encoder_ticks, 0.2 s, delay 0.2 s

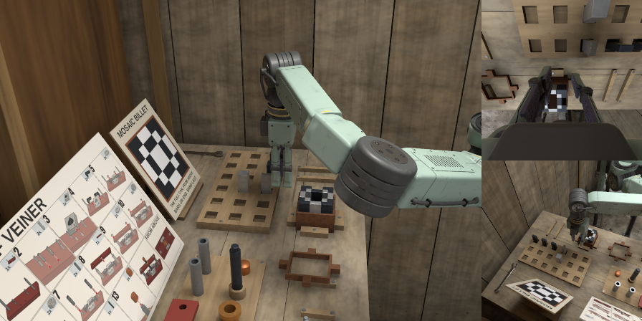R joints -49 108 75 112 68 97 114, 645 -82 104, 0 0 -100, -2 -100 0, 36. Torso joints 558. Base. Camera 541 889 675, 18 -86 -48, -98 -18 -4
1494,3273,2900,3322,2817,3150,3344,36,558,0,0,2048

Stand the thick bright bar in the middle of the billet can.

1643,3271,2966,3119,2864,3158,3410,36,558,0,0,2048
